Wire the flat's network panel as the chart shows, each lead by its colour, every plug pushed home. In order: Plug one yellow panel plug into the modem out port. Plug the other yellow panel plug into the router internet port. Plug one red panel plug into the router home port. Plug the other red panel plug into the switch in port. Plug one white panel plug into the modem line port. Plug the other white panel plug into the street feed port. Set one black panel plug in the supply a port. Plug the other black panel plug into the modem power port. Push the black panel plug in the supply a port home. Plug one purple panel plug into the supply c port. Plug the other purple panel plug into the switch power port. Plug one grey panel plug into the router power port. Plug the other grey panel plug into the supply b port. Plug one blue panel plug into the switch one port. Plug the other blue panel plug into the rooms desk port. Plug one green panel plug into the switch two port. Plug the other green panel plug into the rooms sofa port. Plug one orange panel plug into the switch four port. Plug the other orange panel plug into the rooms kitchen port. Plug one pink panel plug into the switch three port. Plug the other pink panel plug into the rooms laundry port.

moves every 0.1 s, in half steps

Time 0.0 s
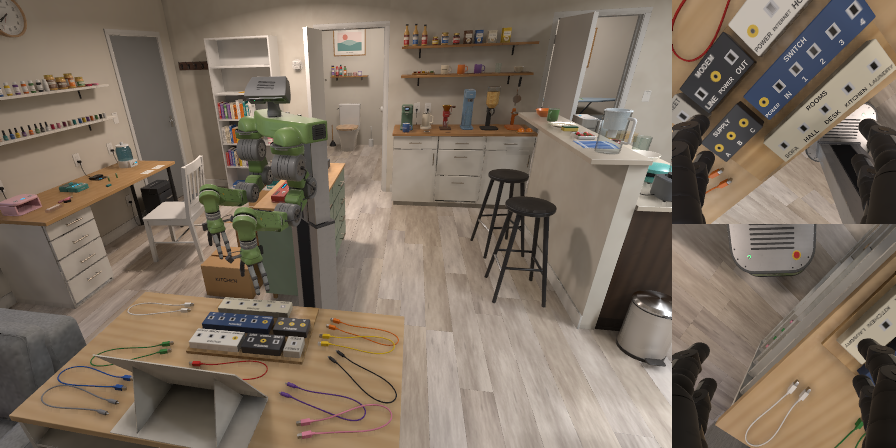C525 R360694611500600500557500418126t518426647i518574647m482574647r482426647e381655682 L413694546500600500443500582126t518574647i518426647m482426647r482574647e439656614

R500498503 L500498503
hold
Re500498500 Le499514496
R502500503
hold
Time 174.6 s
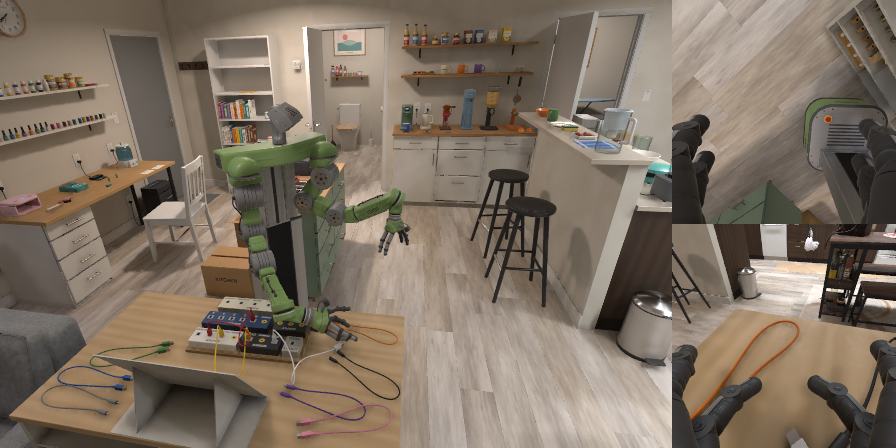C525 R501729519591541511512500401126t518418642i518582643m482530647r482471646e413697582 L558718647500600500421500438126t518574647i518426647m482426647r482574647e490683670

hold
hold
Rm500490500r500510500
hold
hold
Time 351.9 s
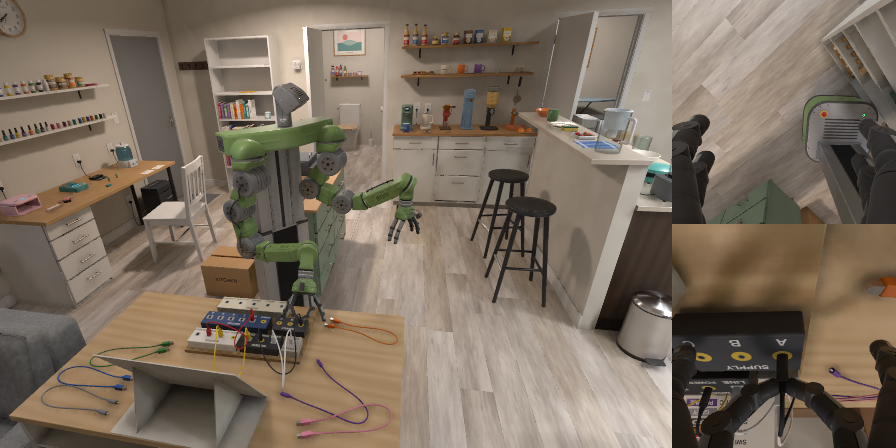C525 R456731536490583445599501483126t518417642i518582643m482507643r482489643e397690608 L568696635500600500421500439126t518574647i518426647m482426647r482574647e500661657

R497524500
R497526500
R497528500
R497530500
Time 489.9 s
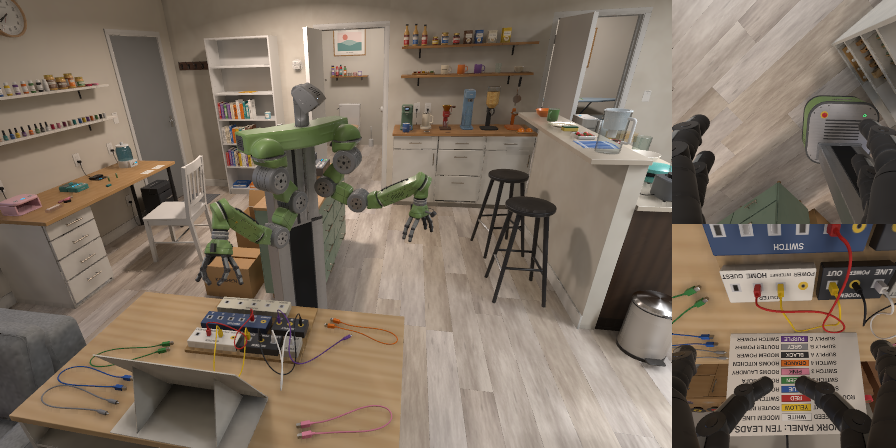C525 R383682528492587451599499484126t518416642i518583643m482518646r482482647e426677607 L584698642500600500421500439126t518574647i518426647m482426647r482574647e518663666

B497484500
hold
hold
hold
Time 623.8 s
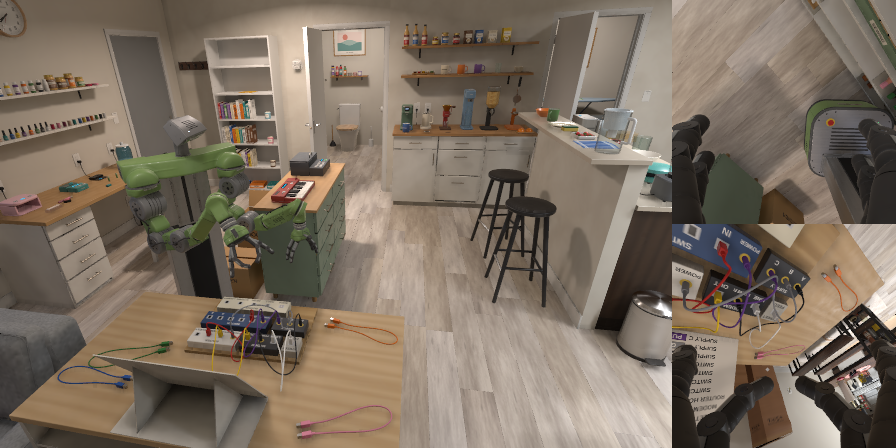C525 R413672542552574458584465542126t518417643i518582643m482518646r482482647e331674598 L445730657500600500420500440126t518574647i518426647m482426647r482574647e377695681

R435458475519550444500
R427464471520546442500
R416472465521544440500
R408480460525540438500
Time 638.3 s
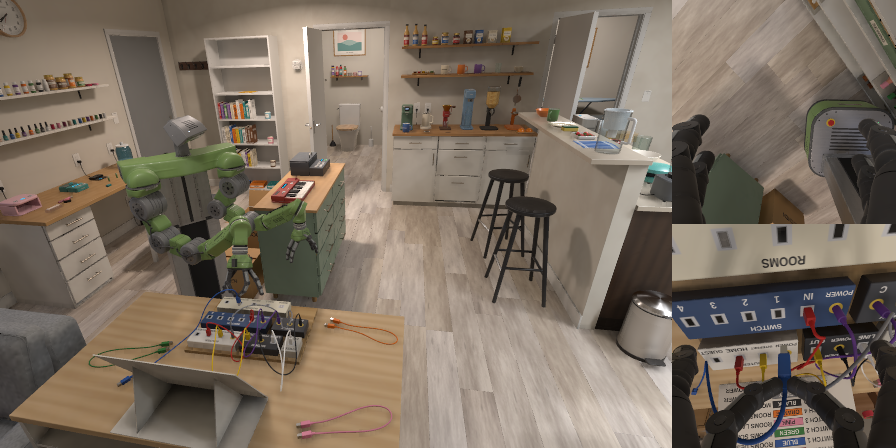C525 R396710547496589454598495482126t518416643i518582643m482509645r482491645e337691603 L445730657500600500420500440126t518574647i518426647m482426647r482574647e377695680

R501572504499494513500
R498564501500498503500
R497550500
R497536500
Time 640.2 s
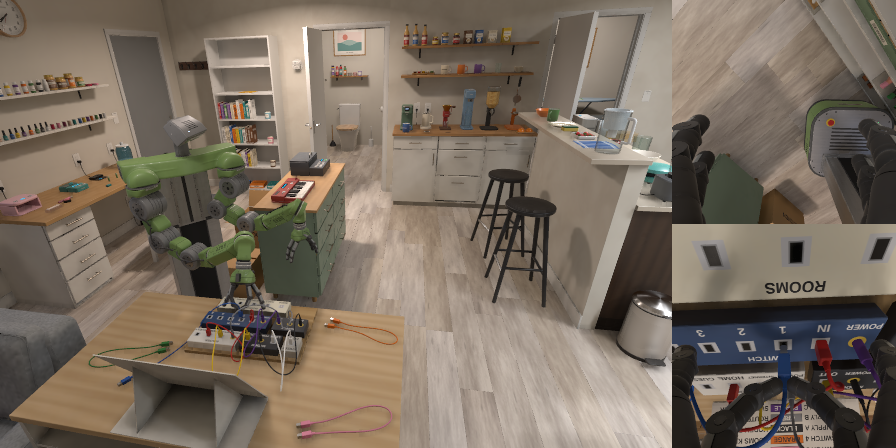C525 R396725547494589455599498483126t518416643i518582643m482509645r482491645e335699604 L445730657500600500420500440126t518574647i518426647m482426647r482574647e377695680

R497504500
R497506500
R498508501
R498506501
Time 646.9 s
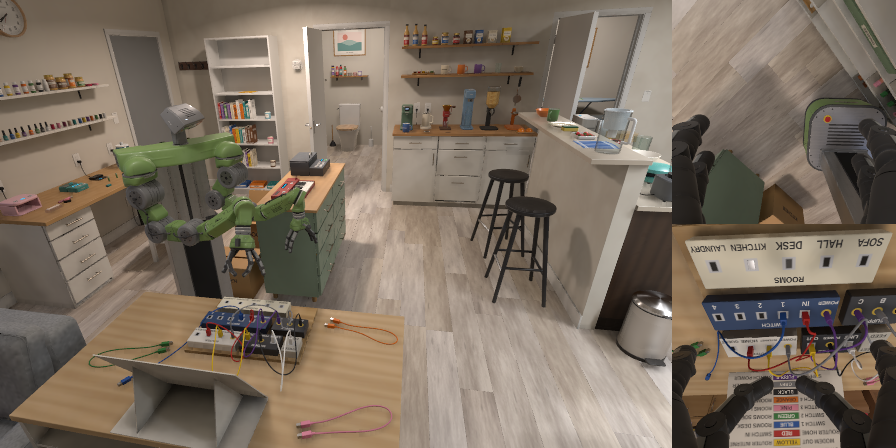C525 R397692558494589456599498483126t518417642i518582643m482518647r482482646e336670608 L445715657500600500420500440126t518574647i518426647m482426647r482574647e377680680

R497458502e500456500 L498456501e500458500
R496464501e497462500 L497464500e499464498
R496478501e497476500 L496478501e499478498
R497494500e500494500
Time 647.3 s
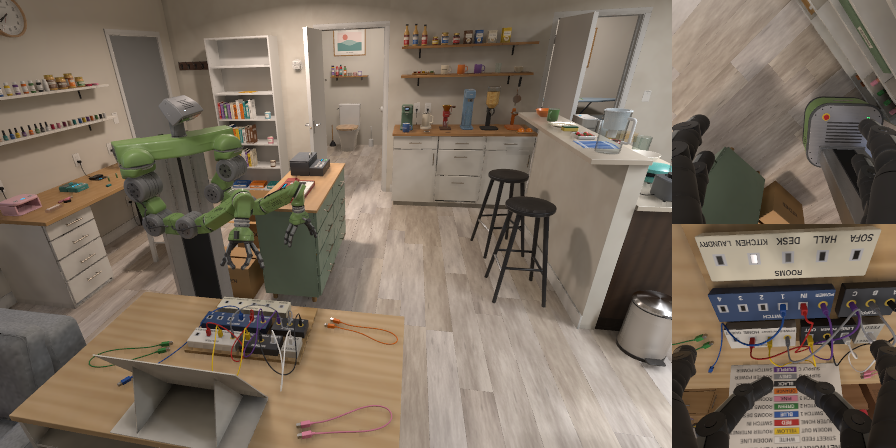C525 R397685558494589456599498483126t518417642i518582643m482518647r482482646e335662608 L445708657500600500420500439126t518574647i518426647m482426647r482574647e377673680

Re502500499 Le500500500
hold
hold
R494484502497496502500
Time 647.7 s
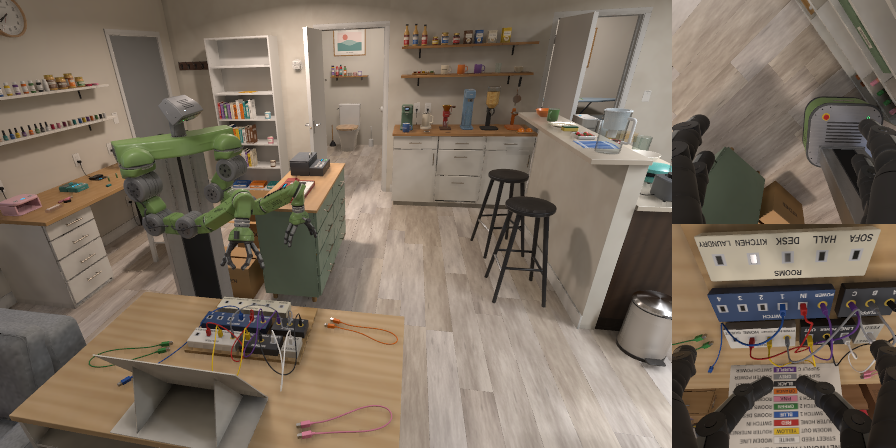C525 R398685558494589456599498483126t518417642i518582643m482518647r482482646e336662608 L445708657500600500420500439126t518574647i518426647m482426647r482574647e377673680

R490470500493490507500e499484506
R485462496484480519500e500484510
R477458492477470529500e497490517 L498498501
R464454484469464539500e492508520
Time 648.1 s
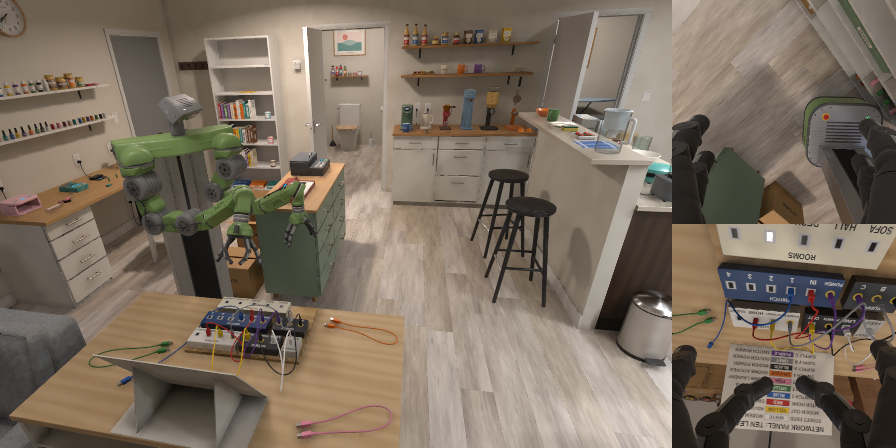C525 R395678557490584446599509496126t518417642i518582643m482518647r482482646e335660611 L445708657500600500420500440126t518574647i518426647m482426647r482574647e377673681

R453450475465462547500e485522520
R439456463464464556500
R427460454464468560500
R416472445466474566500
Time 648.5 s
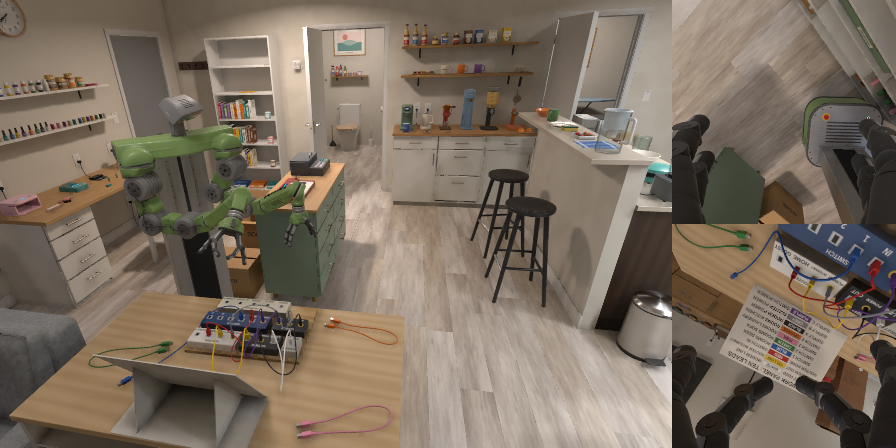C525 R384668549480562424588546514126t518417642i518582643m482518647r482482646e331667614 L445708657500600500420500439126t518574647i518426647m482426647r482574647e377673680

R407482436471478570500
R400496429476484573500
R395508425483488576500
R393524422492492575500
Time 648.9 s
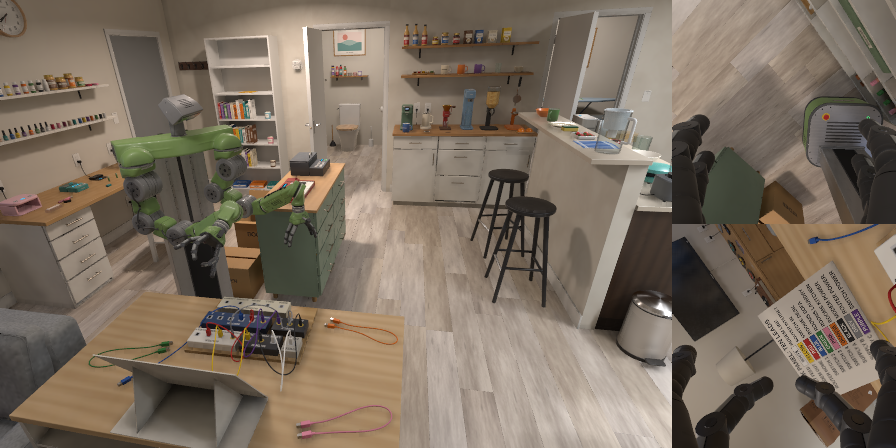C525 R364666535466534412552584513126t518417642i518582643m482518647r482482646e319677613 L445708657500600500420500440126t518574647i518426647m482426647r482574647e377673680

R394536421501496573500
R397550421508498573500
R404560424515498573500
R410570426526498570500
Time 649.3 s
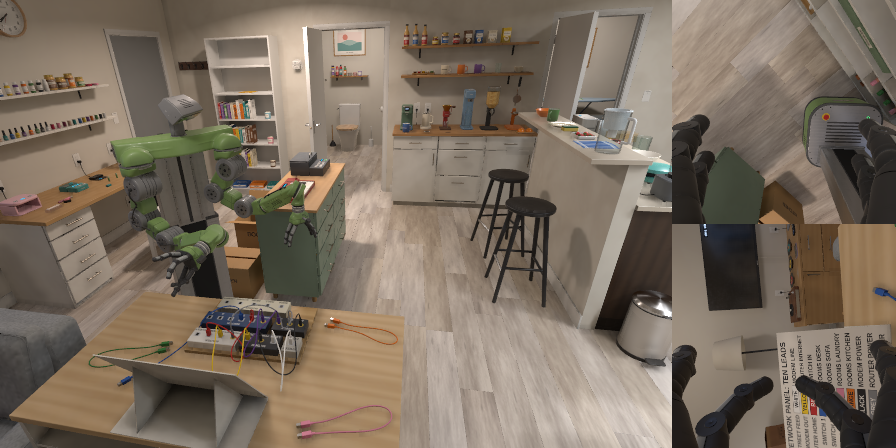C525 R344675519455518412503598519126t518417642i518582643m482518647r482482646e307682612 L445708657500600500420500440126t518574647i518426647m482426647r482574647e377673680

R416578430532496568500
R422586433538494566500
R431588438544492565500
R442590443547490562500
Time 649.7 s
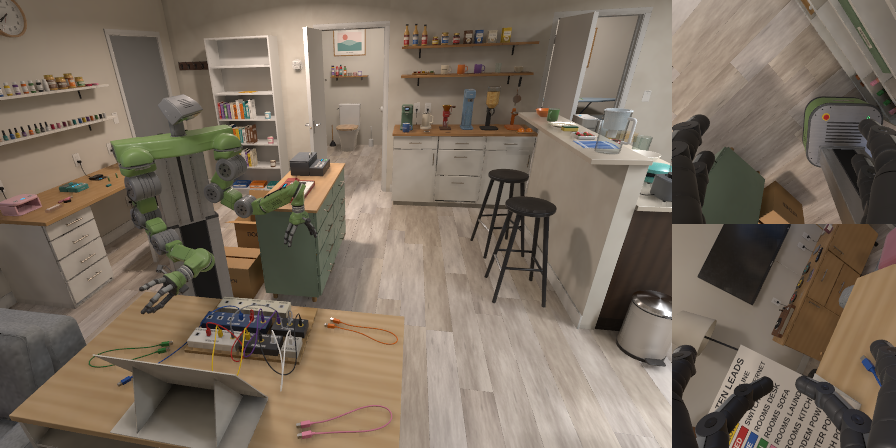C525 R328691505450517415457581541126t518417642i518582643m482518647r482482646e303684610 L445708657500600500420500440126t518574647i518426647m482426647r482574647e377673680

R450590447549488558500
R457592454553484553500
R464592460555482549500
R474584467551480544500
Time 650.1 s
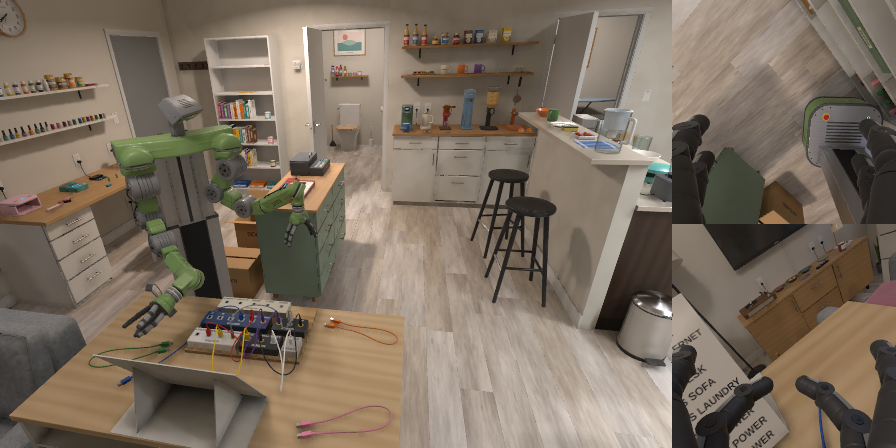C525 R320709495450527418428539557126t518417642i518582643m482518647r482482646e302683605 L445708657500600500420500440126t518574647i518426647m482426647r482574647e377673680

R481576474547480538500
R489564481541482530500
R493552487532486521500
R495542493521490512500
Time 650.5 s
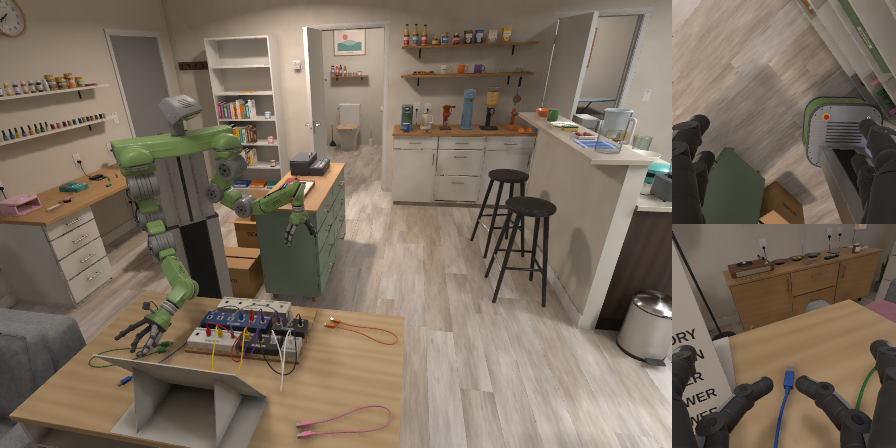C525 R318723490452538421416504553126t518417642i518582643m482518647r482482646e304682601 L445708657500600500420500440126t518574647i518426647m482426647r482574647e377673680

R496534498
R498520501503498500500
R498506501
hold
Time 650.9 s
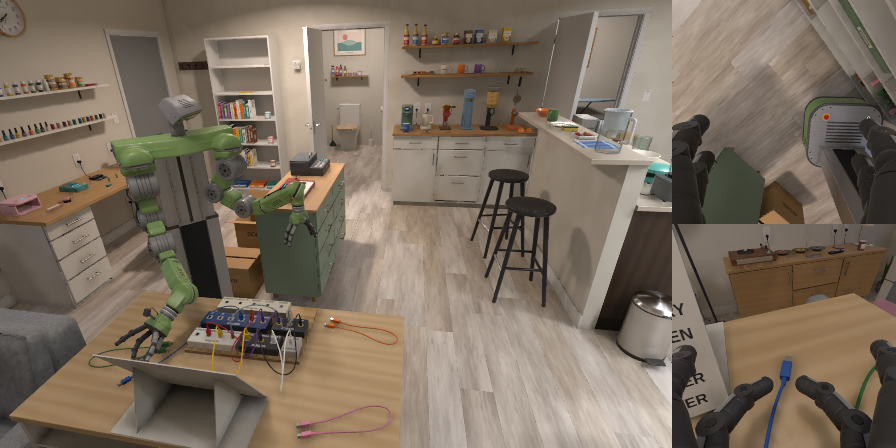C525 R317728490453541422414500552126t518417642i518582643m482518647r482482646e304683600 L445708657500600500420500440126t518574647i518426647m482426647r482574647e377673680

hold
Rt500518505i500489503m500501500r500499500
Rt500530507i500486505
Rt500529505i500481506
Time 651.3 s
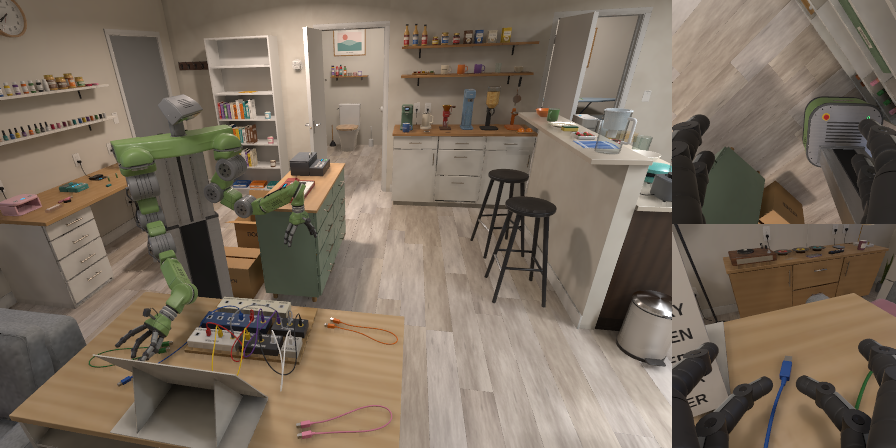C525 R317728490453541422414500552116t518440648i518572647m482519647r482481646e304683600 L445708657500600500420500440126t518574647i518426647m482426647r482574647e377673680

Rt500525499i500482504m500501500
Rt500515498i500485502
Ri500489500
Ri500490499
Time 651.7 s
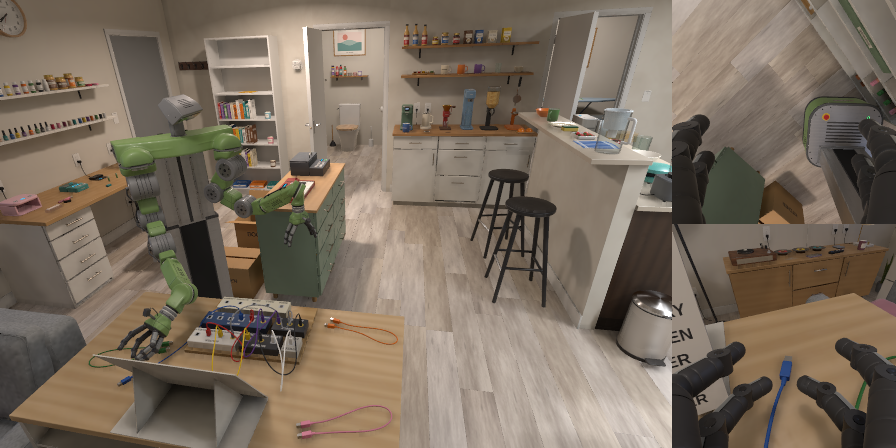C525 R317728490453541422414500552078t518459647i518553649m482520647r482481646e304683600 L445708657500600500420500440126t518574647i518426647m482426647r482574647e377673680

Ri500490498
Ri500490498
Ri500493498
hold
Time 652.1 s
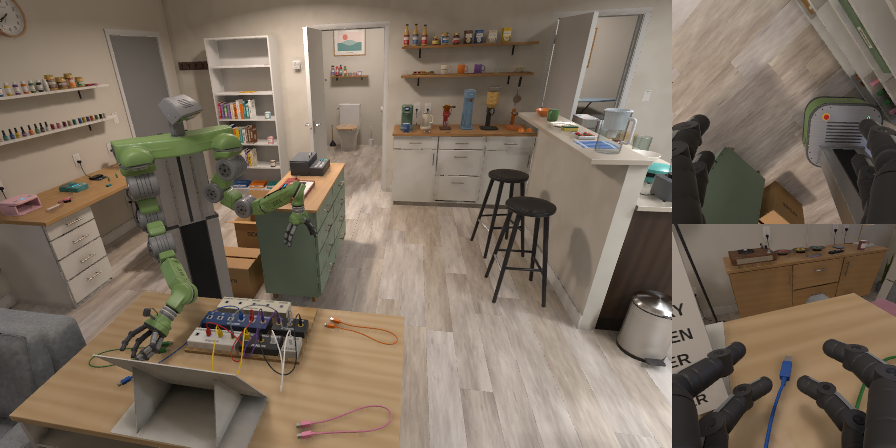C525 R317728490453541422414500552067t518459647i518541647m482520647r482481646e304683600 L445708657500600500420500440126t518574647i518426647m482426647r482574647e377673680

hold
hold
hold
R500500503
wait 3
R494508492
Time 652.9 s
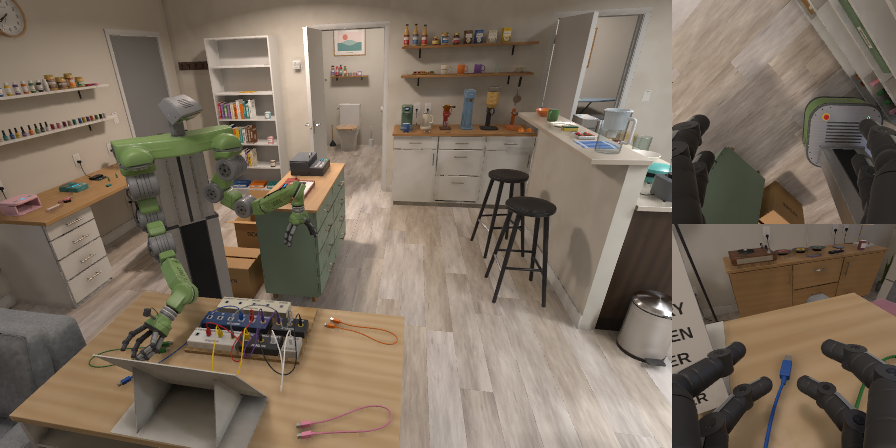C525 R317728490453541422414500552066t518459647i518541647m482520647r482481646e304683600 L445708657500600500420500440126t518574647i518426647m482426647r482574647e377673680

R488520479
R481534467500502500500
R478540462
R483542473
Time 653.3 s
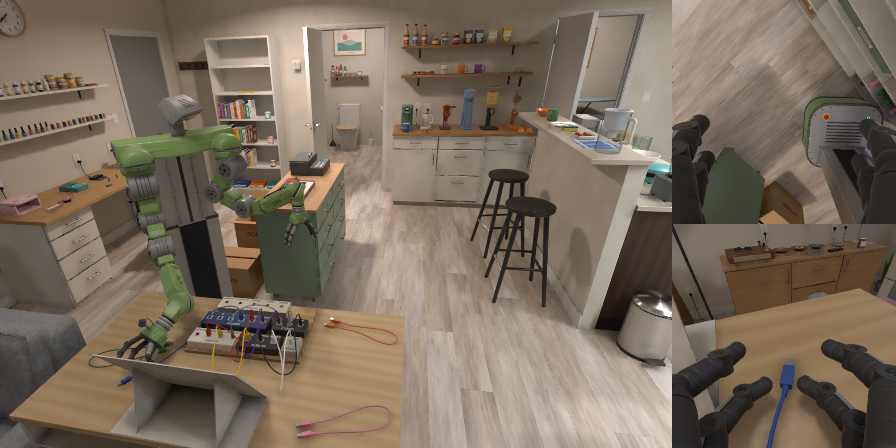C525 R314736483452541422415500553066t518459647i518541647m482520647r482481646e306684594 L445708657500600500420500440126t518574647i518426647m482426647r482574647e377673680

R490540490
R498532501
R500520503
R500510503
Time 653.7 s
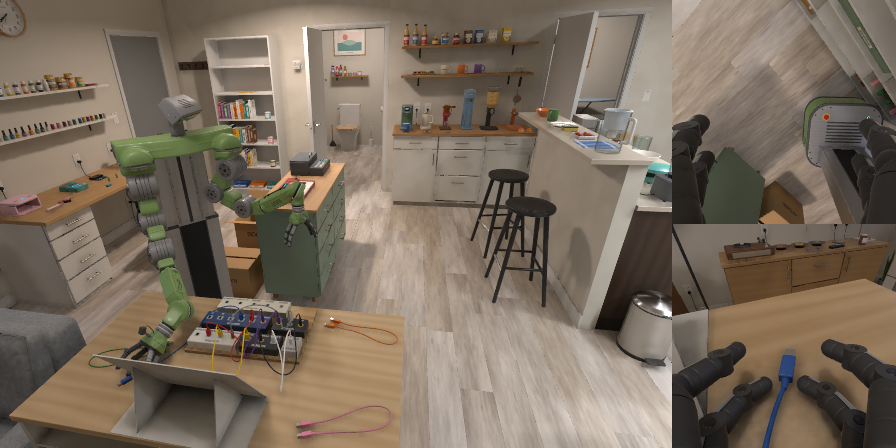C525 R313742482452541422415500552066t518459647i518541647m482520647r482481646e307685592 L445708657500600500420500440126t518574647i518426647m482426647r482574647e377673680

hold
hold
R498502501m500501500r500510500
Rm500486499r500515498
Rm500481497r500516497
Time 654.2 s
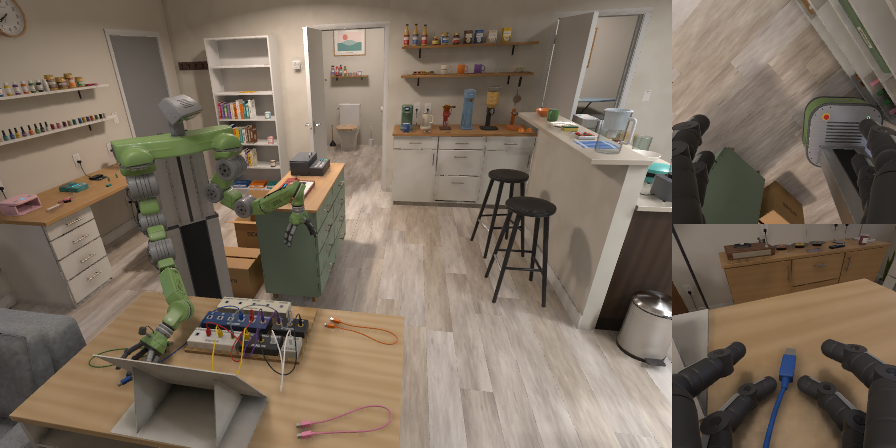C525 R313742482452540422415500552066t518459647i518541647m482519647r482488646e307685591 L445708657500600500420500440126t518574647i518426647m482426647r482574647e377673680

Rr500513496
Rr500506498
Rr500509496
Rr500512494
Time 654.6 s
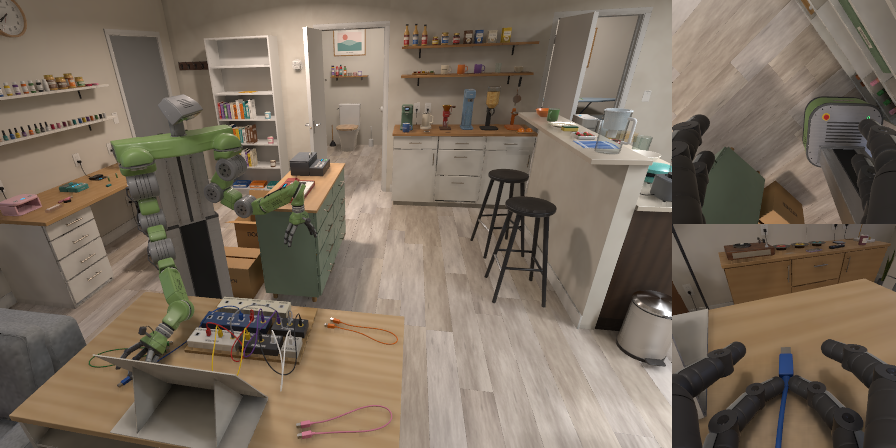C525 R313742483452541422415500552066t518459647i518541647m482511647r482493646e307685591 L445708657500600500420500440126t518574647i518426647m482426647r482574647e377673680

Rr500514492
Rr500517491
Rr500519489
Rr500520488
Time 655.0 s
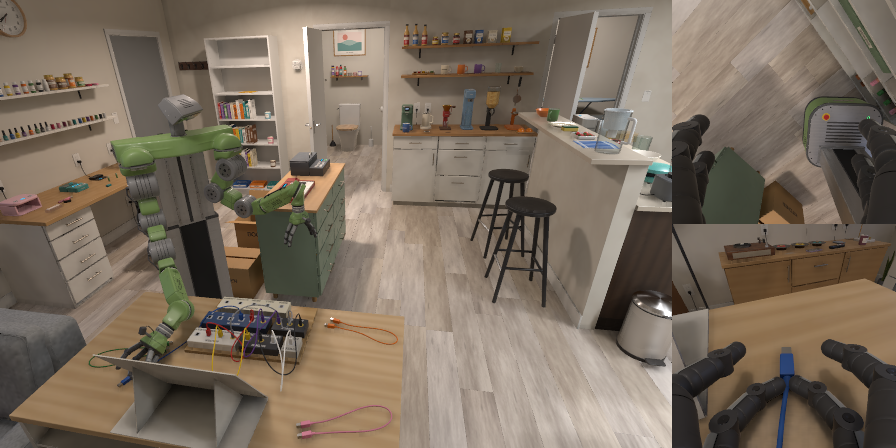C525 R313742482452541422415500552066t518459647i518541647m482512647r482494645e307685591 L445708657500600500420500440126t518574647i518426647m482426647r482574647e377673680

Rr500522487
Rm500487495r500520488
Rm500481490r500522486
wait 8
Rm500506500r500486502
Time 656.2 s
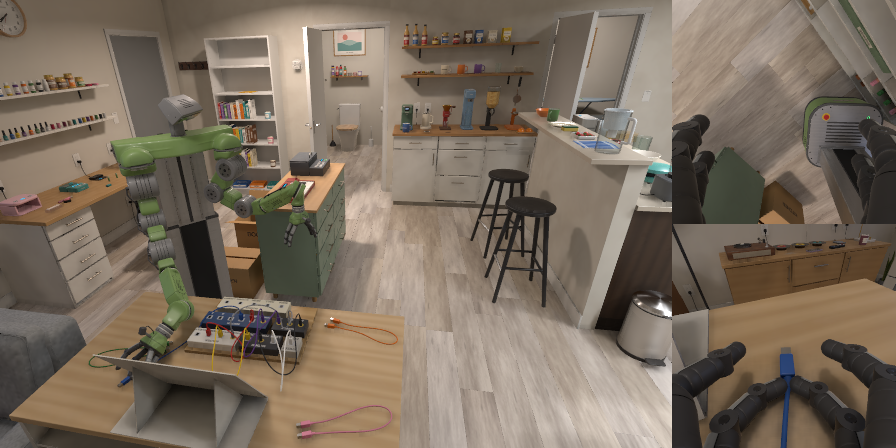C525 R313742482452540422415500552066t518459647i518541647m482512647r482495644e307685591 L445708657500600500420500440126t518574647i518426647m482426647r482574647e377673680

Rm500508500r500484501
Rm500511500r500484500
Rm500512501r500491501
Rm500510502r500501501
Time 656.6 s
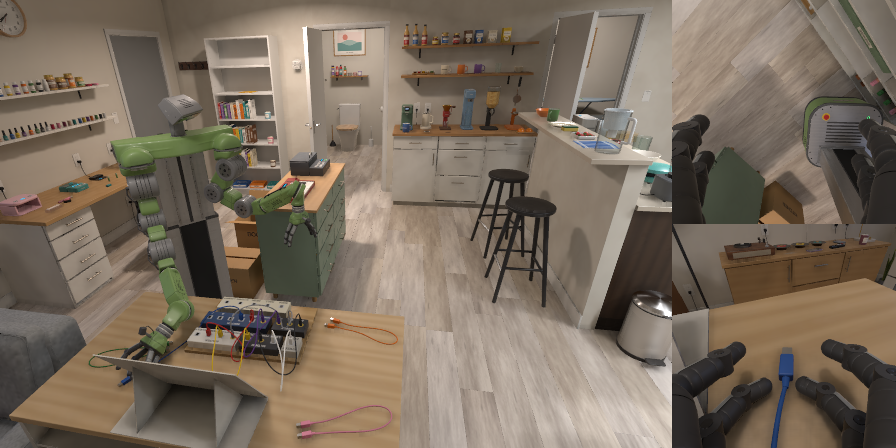C525 R314742482452541422415500552066t518459647i518541647m482520646r482480645e307685591 L445708657500600500420500440126t518574647i518426647m482426647r482574647e377673680

Rm500504503r500505501
Rm500498504
Rm500491503
Rm500486501r500502500
